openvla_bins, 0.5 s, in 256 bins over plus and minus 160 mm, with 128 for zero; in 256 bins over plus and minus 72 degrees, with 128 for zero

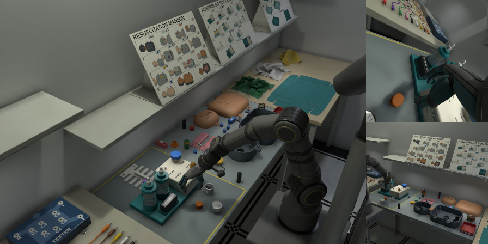R 37 264 1284, 1 83 55, -99 8 -10, 43, tips 13 12 104, 20 67 105, 5 67 105. Base. Camera 1018, 0 -84 -55

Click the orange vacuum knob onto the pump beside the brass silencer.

146 159 141 128 110 116 137 128 128 128 128 128 128 128 128 128 128 128 128
